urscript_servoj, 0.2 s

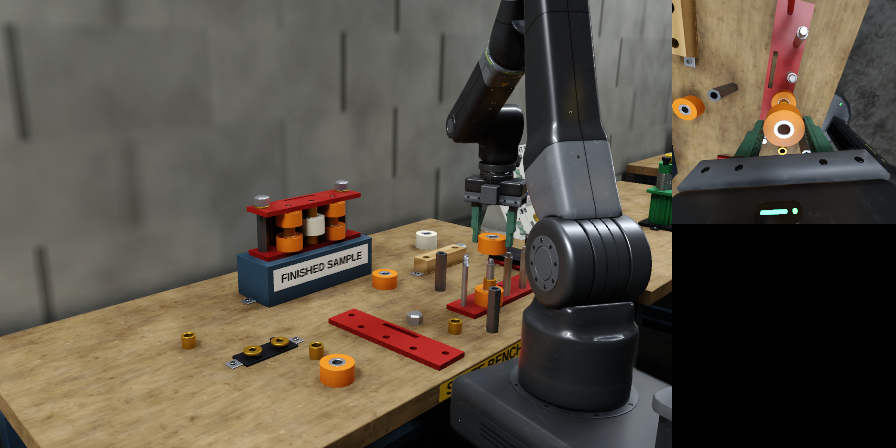R joints 18 29 101 0 50 42, 428 -191 147, 0 0 -100, -87 -50 0, 55. Torso joints 510. Base. Camera -455 660 504, 84 -47 -26, -49 -87 -1
servoj([0.3173, 0.5064, 1.7643, -0.0042, 0.8688, 0.7349])
rq_move(128)
set_torso([0.510])
set_base([0.000, 0.000, 0.0000])

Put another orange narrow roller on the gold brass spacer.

servoj([0.3172, 0.5366, 1.7781, -0.0044, 0.8248, 0.7353])
rq_move(151)
